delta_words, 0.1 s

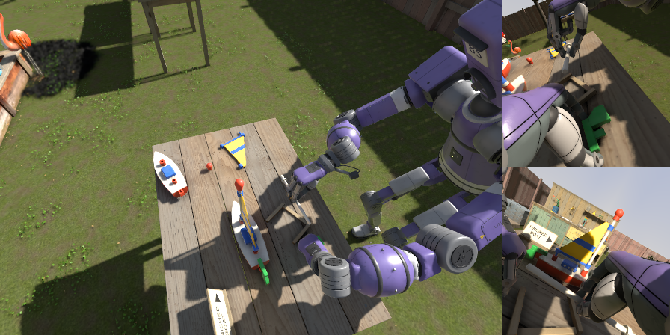R 140 720 435, -34 90 -26, -86 -41 -29, 5, tips 15 35 125, 24 55 126, 6 55 126, -10 43 56. L 198 798 276, 23 97 12, 47 -1 -89, 39, tips 16 -9 124, 16 -83 125, 6 -44 74, -10 -40 66. Base. Camera 812, -1 79 62, 100 1 0

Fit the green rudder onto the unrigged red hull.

R right 0 close 5t500512496i499495498m500494497r500500500 L down 1 tipaway 0 close 18t500496500i499504500m500500499r499500500
